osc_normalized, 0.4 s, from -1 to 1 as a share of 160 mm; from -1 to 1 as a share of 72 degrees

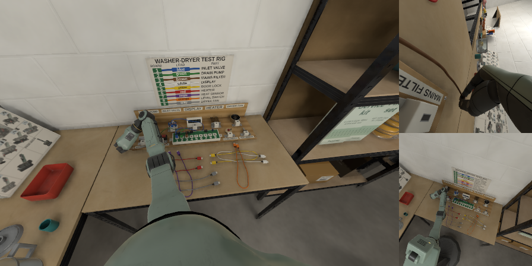R 730 286 861, 36 62 -70, -86 52 2, 0, tips 20 44 148, 22 71 150, 8 52 78, -13 50 70. Base. Head -17 46. Camera 108 -23 1516, 67 -20 -72, -29 -96 0

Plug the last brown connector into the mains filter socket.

[-0.229, -0.143, 0.180, 0.040, 0.109, -0.118, 1.00, 0.009, 0.059, -0.029, 0.010, -0.063, -0.032, 0.000, 0.007, -0.007, 0.000, 0.004, -0.006, 0.000, 0.000, 0.000, 0.000, 0.000]
